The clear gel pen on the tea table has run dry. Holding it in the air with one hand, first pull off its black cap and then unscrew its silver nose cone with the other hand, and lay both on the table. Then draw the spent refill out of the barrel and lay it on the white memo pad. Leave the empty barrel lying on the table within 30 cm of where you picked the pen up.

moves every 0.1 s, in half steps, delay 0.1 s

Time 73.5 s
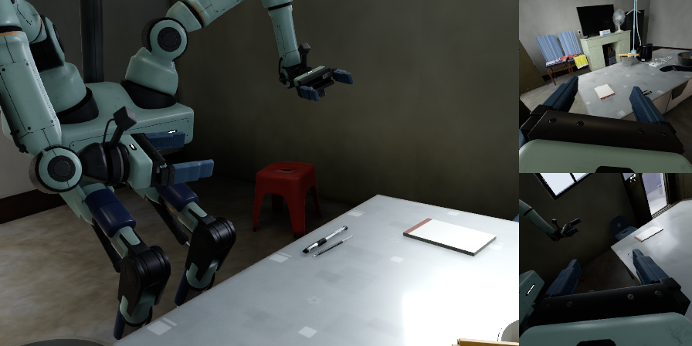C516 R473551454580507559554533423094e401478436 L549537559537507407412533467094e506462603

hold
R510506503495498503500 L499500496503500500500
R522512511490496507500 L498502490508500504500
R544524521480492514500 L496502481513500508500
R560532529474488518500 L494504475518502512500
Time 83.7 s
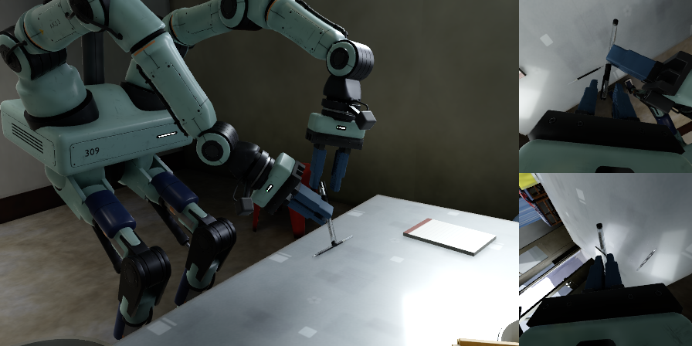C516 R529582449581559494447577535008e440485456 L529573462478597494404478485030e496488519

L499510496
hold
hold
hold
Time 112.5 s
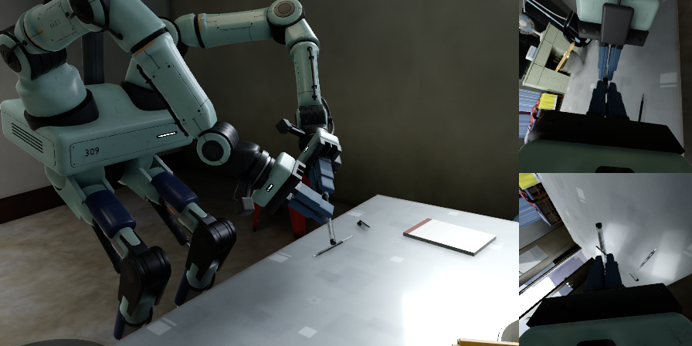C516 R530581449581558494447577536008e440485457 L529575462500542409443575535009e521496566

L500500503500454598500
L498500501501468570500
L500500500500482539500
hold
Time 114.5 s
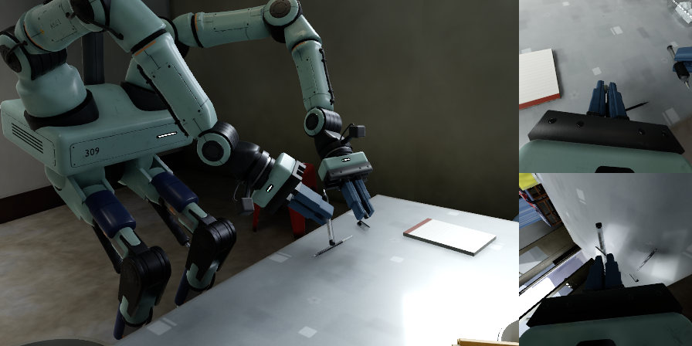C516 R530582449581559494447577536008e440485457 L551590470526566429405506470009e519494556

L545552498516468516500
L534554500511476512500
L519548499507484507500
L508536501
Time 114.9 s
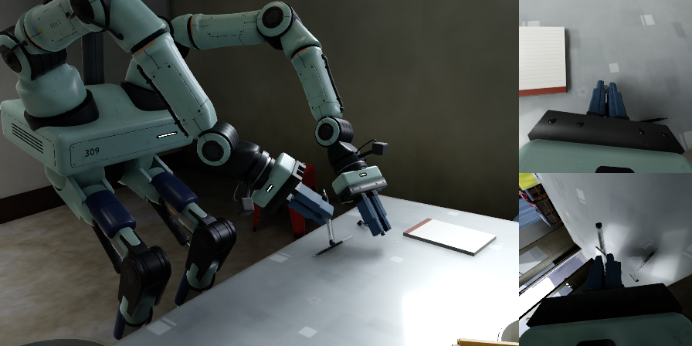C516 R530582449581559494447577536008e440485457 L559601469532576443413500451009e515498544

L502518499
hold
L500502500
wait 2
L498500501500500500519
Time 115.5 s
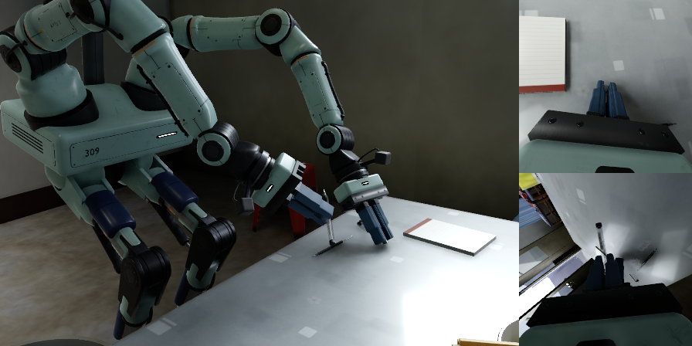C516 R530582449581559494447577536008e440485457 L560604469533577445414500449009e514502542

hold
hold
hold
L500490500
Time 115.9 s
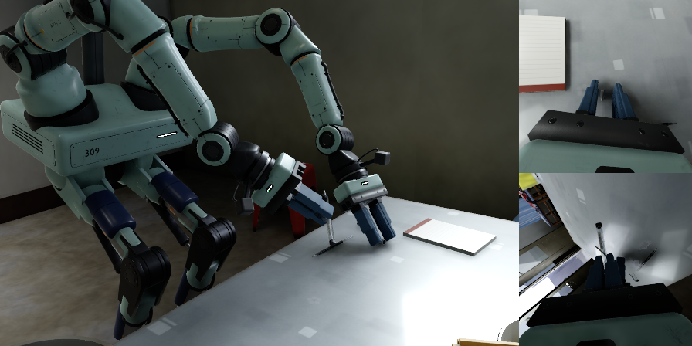C516 R530582449581559494447577536008e440485457 L560605470533577445414500449028e514502542

L497472500500502500500
L487452499503508500500
L470438499507516503500
L451432500511524505500
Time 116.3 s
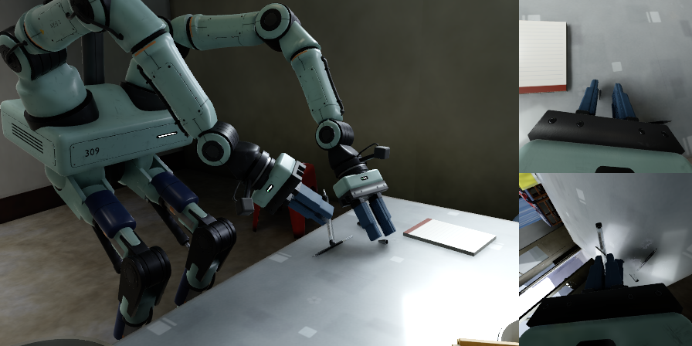C516 R530582449581559494447577536008e440485457 L559601470532577445413500450028e514498542

L435430502515532507500
L426428503517536507500
L423428502519538509500
L422426504519540509500
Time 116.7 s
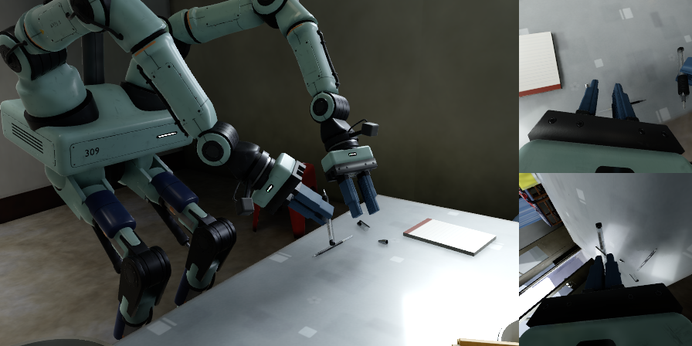C516 R530582449581559494447577536008e440485457 L551590470522581446407501463028e513484545

L422426504519540509500
L428434499517538507500
L436446486516532506500
L452470473511524505500
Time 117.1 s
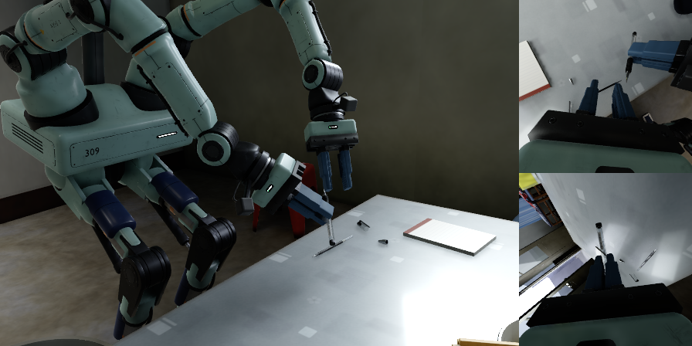C516 R530582449581559494447577536008e440485457 L535575470504588453401499489028e509472547

L472494461
L490512461
L499514467501500502500
L499508478
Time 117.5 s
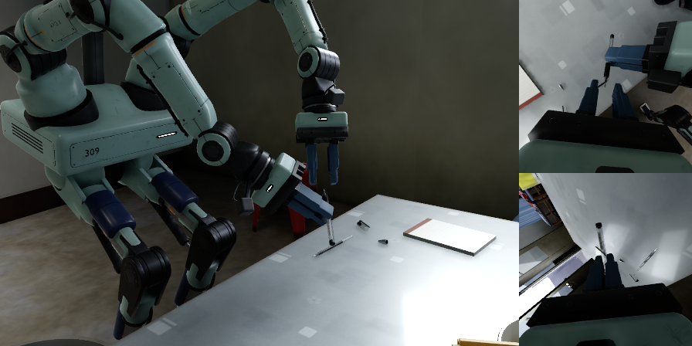C516 R530582449581559494447577536008e440485457 L529572465497590457400497499028e507472543

L500504490
hold
L502502499
hold
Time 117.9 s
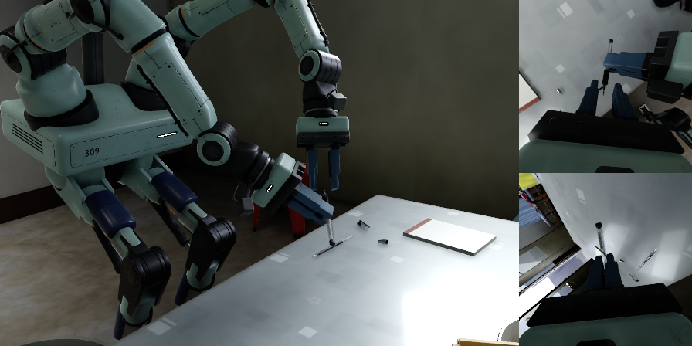C516 R530582449581559494447577536008e440485457 L529573462497591458400496499028e507474540

hold
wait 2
L500500500500500500472
L503500500
hold
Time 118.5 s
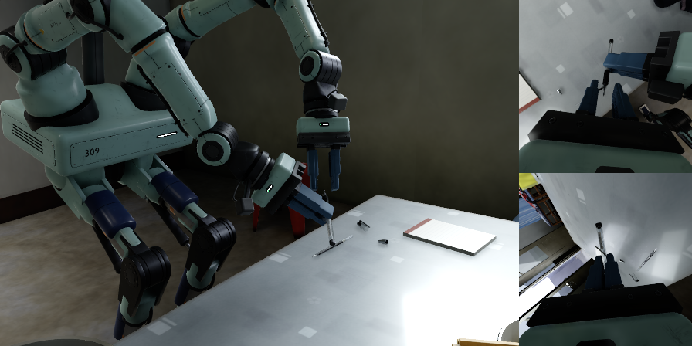C516 R530582449581559494447577536008e440485457 L529573462497591458400496499024e507474540

hold
hold
L499494513
L501486529
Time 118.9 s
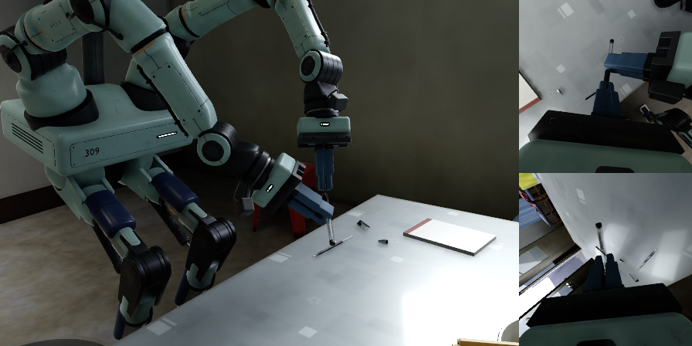C516 R530582449581559494447577536008e440485457 L530573462497591458400496499001e507474540

L503478549
L502472562
L501466578
L502460589
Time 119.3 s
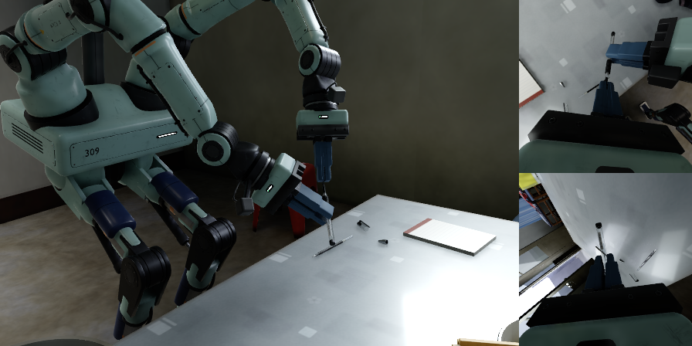C516 R530582449581559494447577536008e440485457 L530571467497591458400497499001e507469546

L503456595
L504458593
L505464580
R499502498498498501500 L509476565500500500500
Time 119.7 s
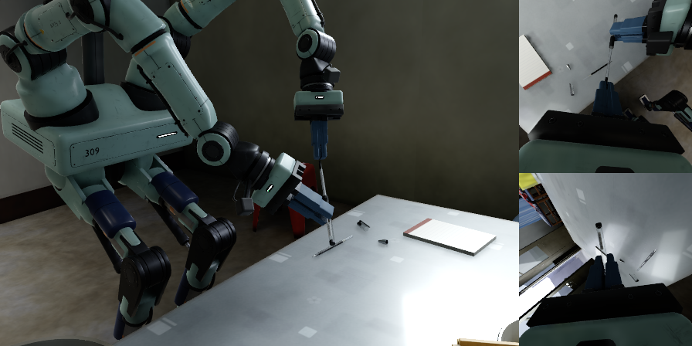C516 R530582449581559494447577536008e440485457 L530564483497590457400497499001e506459559

R495508496494494509500 L529492548496494498500
R491516491489488520500 L551508535490490497500
R488522489484484529500 L581526529484482494500
R485524486481480533500 L603538521478478493500
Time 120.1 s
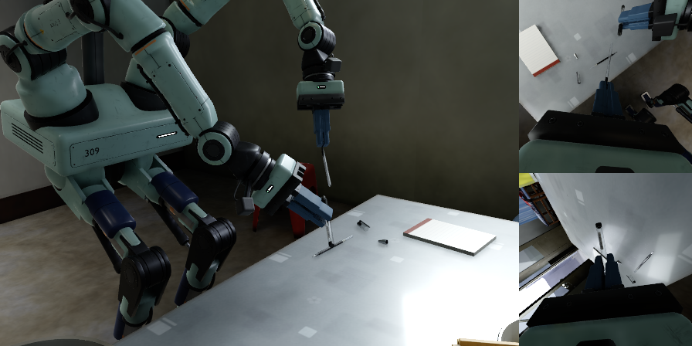C516 R529583448578562495442575532008e440485457 L534560495500589455400498496001e506456568

R485526486480478534500 L617550513475476493500
R483528483479478537500 L620556504475476493500
R484528484479478537500 L616562492475476493500
R483526483479480537500 L611566481477474492500
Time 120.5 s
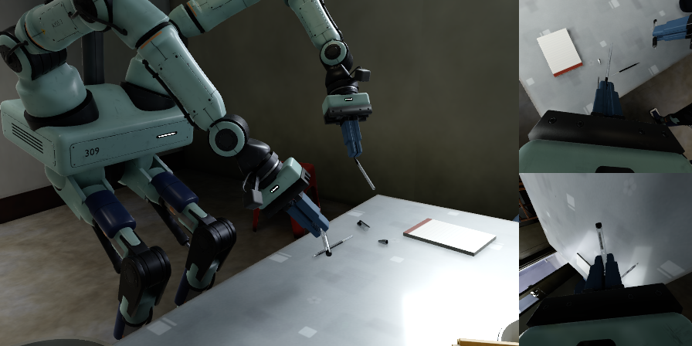C516 R527587446566575495427566517008e441485458 L551567498508583446401500485001e514470575

R483526483478480535500 L606570470478476493500
R483526483478480535500 L602574460480478492500
R483526483479478537500 L597574457481480494500
R483524483479478537500 L588574455481480494500
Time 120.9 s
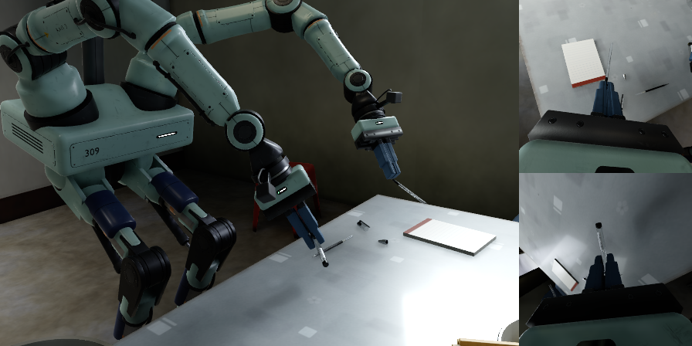C516 R523592443547588491412547496008e443488459 L573580494522574436405501469001e521491576

R482524481481478535500 L570572463484484494500
R482524481478478535500 L548568474489488495500
R482524481478478535500 L524562486
R483520483480480534500 L509552491
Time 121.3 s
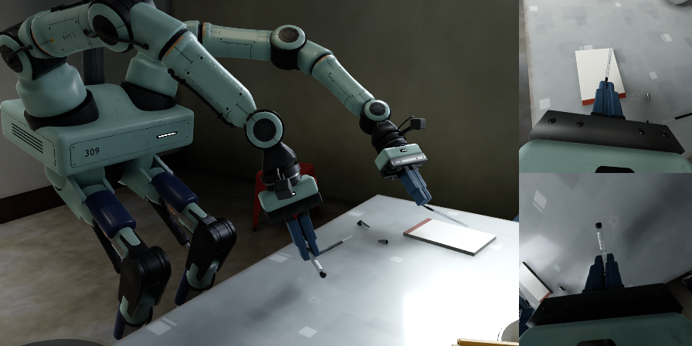C516 R520597439528595485405525479008e446494462 L587593488531566432409500459001e521514569

R483518483482482530500 L500542497
R488514486486486525500 L499528498
hold
R498504497 L502504499
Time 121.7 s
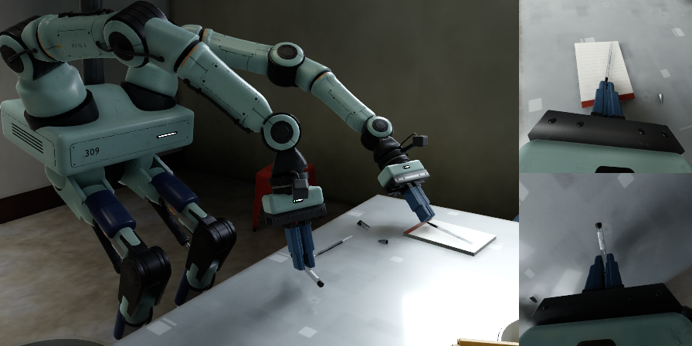C516 R517600436512596476406503466008e450501466 L588601487532566432409500458001e519523565

Le498508504
hold
hold
L500500500
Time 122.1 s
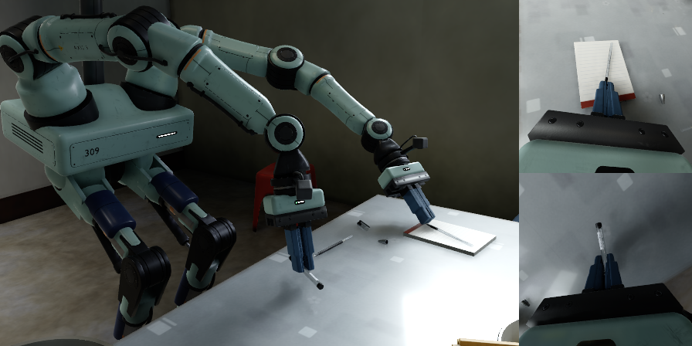C516 R517600436510596474406500465008e451502467 L588602487532566432409501458001e518524566

hold
L500500500500500500540
L500500500500500500540
L500500500500500500532
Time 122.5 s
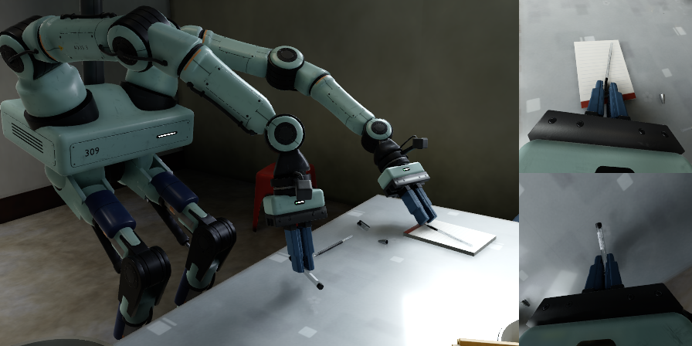C516 R517600436510596474406500465008e451502467 L588602487532566432409501458027e518524566

hold
L500496500
R500506500 L500480500
R500514500498498501500 L498460501503498500500
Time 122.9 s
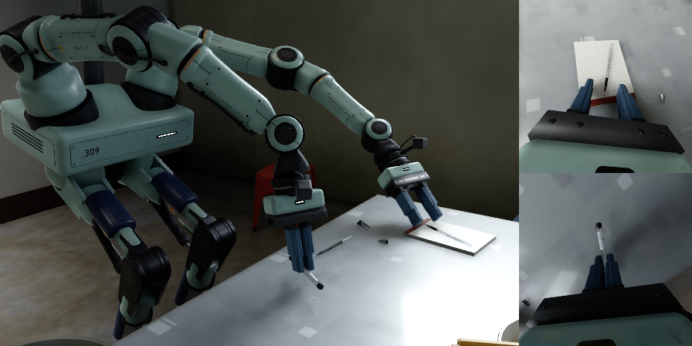C516 R517600436510596474406501465008e451502467 L588602487532566432409501458044e518524566

R500520500 L490442507511496502500
R500520500 L478434513521494505500
R500518500 L467432523532492507500
R500516500 L462432529537490508500
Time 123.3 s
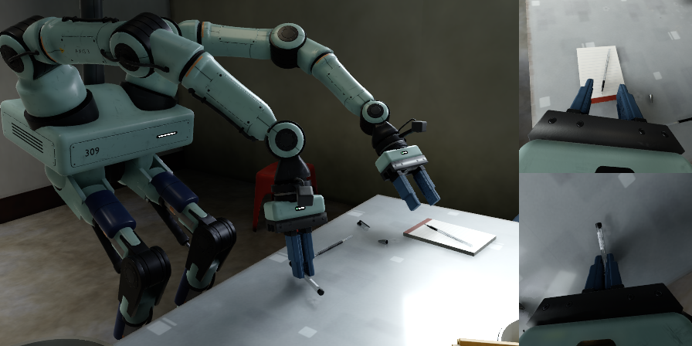C516 R517604436510596474407500464008e451505468 L585592488532571438410502456044e521511567

R500512500 L463432534542488507500
R500508500 L465434534539488507500
R500506500 L472446527533490506500
L482460520523494506500
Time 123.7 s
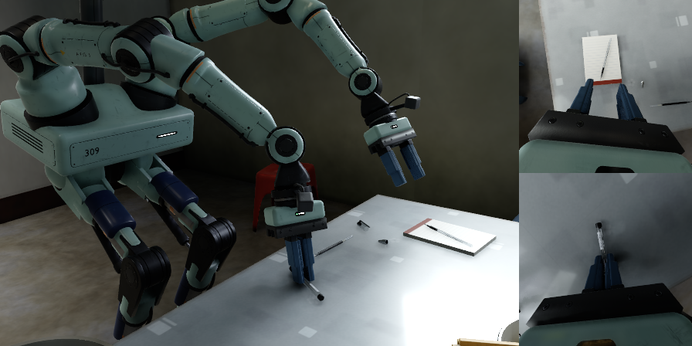C516 R517606436510596474407500464008e451507468 L579581493533584456413509452044e516484555

L490480510
L495492503507498503500
hold
hold
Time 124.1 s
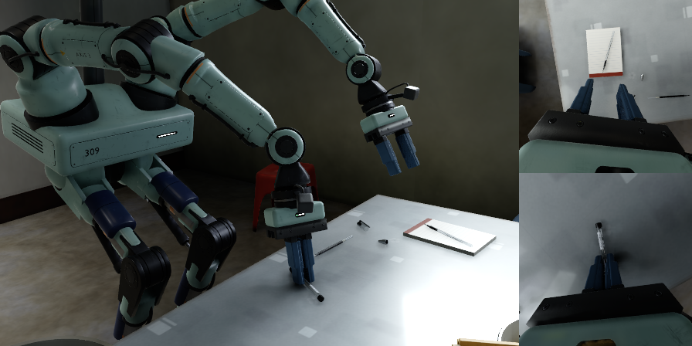C516 R517606436510596474407500464008e451508468 L577576496532589466414512450044e512476549

hold
R501500502500500500536
hold
hold
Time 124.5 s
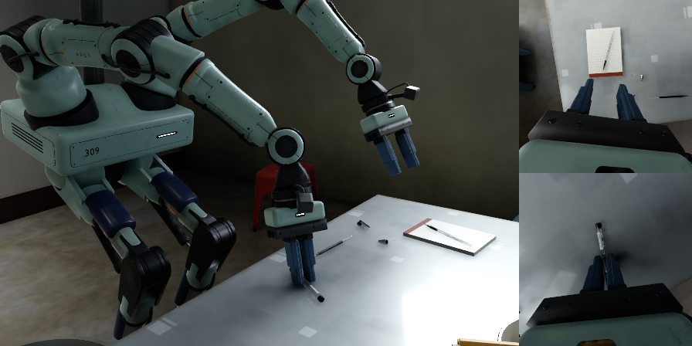C516 R517606436510596474407500464028e451508468 L577576496532589467414512450044e512476549

hold
R500496500
R498482501
R498464501
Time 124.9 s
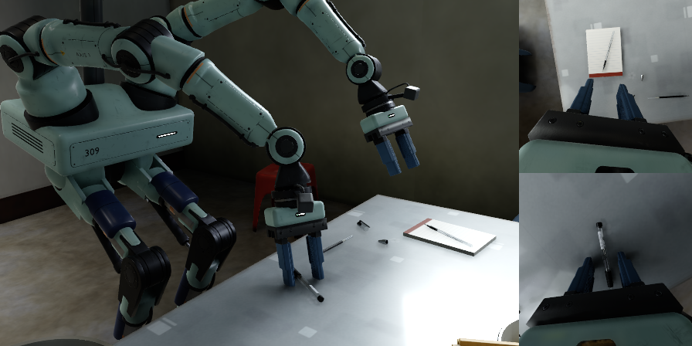C516 R517606436510596474407500464044e452508468 L577576496532589467414512450044e512476549

R493448505502498496500
R487438509504496492500
R475426517507494485500
R466416524508494480500
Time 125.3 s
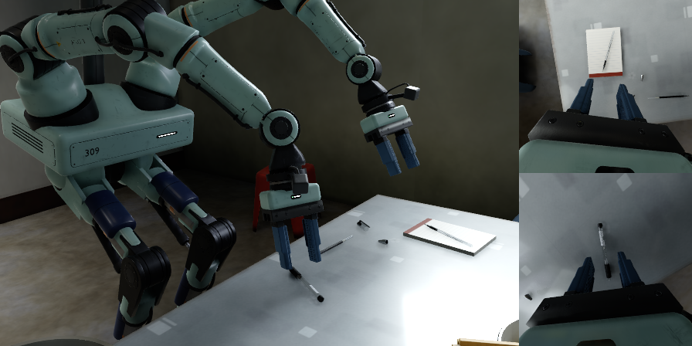C516 R516598437512596475407502463044e450498466 L577576496532589467414512450044e512476549

R462414526509494479500
R464424525511494480500
R473444521508496484500
R480462514506496491500
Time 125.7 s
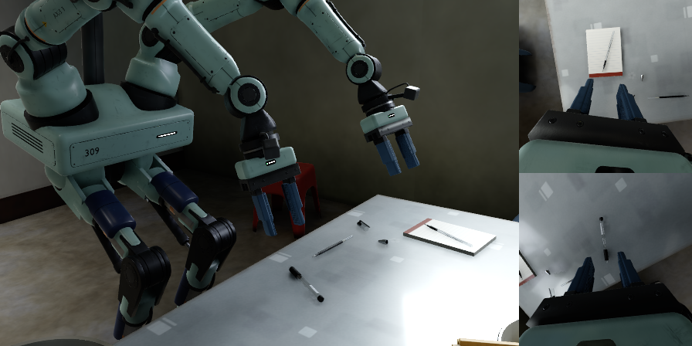C516 R509582441526595481410517460044e441477462 L577576496532589467414512450044e512476549

R491480509504498495500
hold
hold
hold
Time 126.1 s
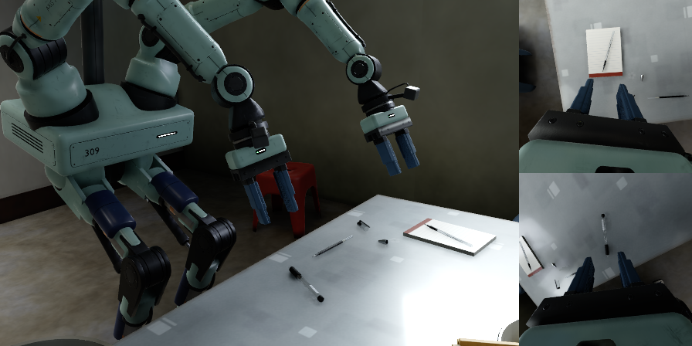C516 R508578443530594484411521459044e437471460 L577576496532589467414512450044e512476549

hold
hold
hold
hold
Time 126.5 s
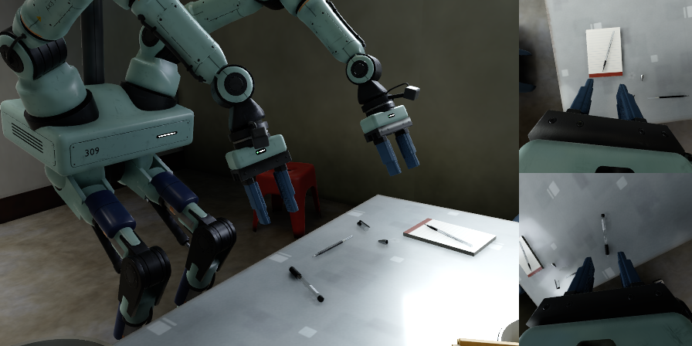C516 R508578443530594484411521459044e437471460 L577576496532589467414512450044e512476549

hold
hold
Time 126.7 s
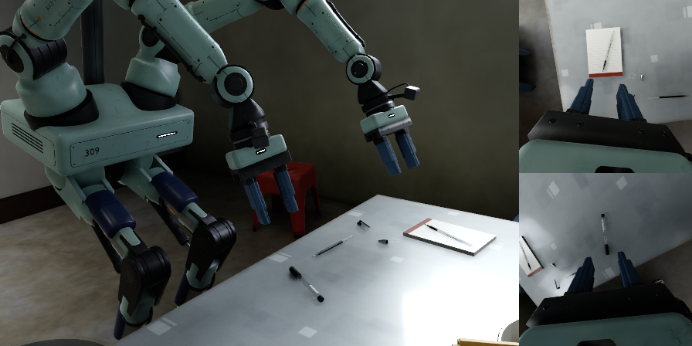C516 R508578443530594484411521459044e437471460 L577576496532589467414512450044e512476549

hold
hold
hold
hold
hold
hold
hold
hold
hold
hold
hold
hold
hold
hold
hold
hold
hold
hold
hold
hold
hold
hold
hold
R498500501
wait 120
done
